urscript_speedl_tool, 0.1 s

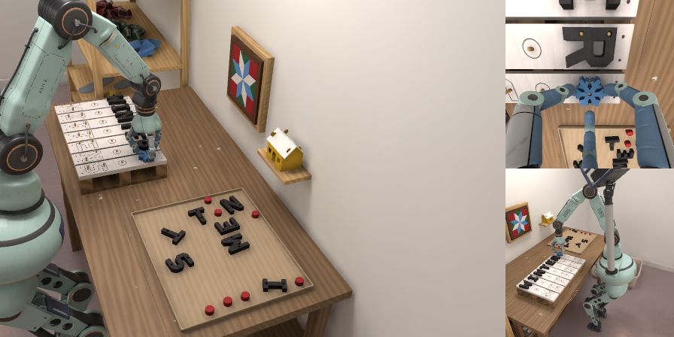R -265 968 1407, -1 100 1, 100 1 -6, 50, tips 0 -33 146, 29 17 147, -29 17 146. Base. Camera 1077, 6 58 81, 100 -9 0

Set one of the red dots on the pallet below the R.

speedl(in_tool([-0.113, 0.072, -0.083, 0.00, 0.00, -0.09]), a=5)
rq_move(165)
set_thumb([0.000, 0.000, 0.000])
set_index([0.000, 0.000, 0.000])
set_middle([0.000, 0.000, 0.000])
set_base([0.000, 0.000, 0.00])
